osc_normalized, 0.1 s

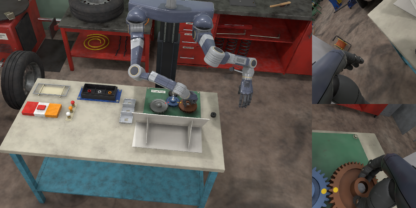R 369 177 60, 0 0 -100, -68 73 0, 31, tips 15 23 124, 24 70 125, 7 69 125, -10 43 56, -22 42 50. L 355 501 137, 0 0 -100, -100 0 0, 96, tips 15 12 123, 21 -106 124, 4 -106 125, -13 -107 122, -28 -104 102. Base. Camera 1663 49 1416, -68 -4 -73, -11 99 4

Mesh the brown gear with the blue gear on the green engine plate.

[0.001, 0.001, -0.013, 0.000, 0.000, 0.000, 0.67, 0.000, 0.000, 0.000, 0.000, 0.000, 0.000, 0.000, 0.000, 0.000, 0.000, 0.000, 0.000, 0.000, 0.000, 0.000, 0.000, 0.000, 0.000, 0.000, 0.000, 0.000, -1.00, 0.000, 0.000, 0.000, 0.000, 0.000, 0.000, 0.000, 0.000, 0.000, 0.000, 0.000, 0.000, 0.000, 0.000, 0.000, 0.000, 0.000, 0.000]
